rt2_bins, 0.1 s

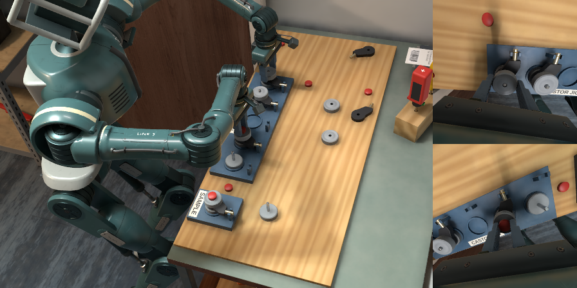R 405 65 93, 1 1 -100, -43 -90 -1, 23. L 477 309 83, -1 1 -100, -43 -90 0, 49. Base. Camera 598 -1097 1390, -15 64 -75, 99 9 -12

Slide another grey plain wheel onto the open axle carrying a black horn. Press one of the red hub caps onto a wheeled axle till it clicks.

0 128 128 129 128 127 128 170 128 128 126 128 128 126 109 128 128 128
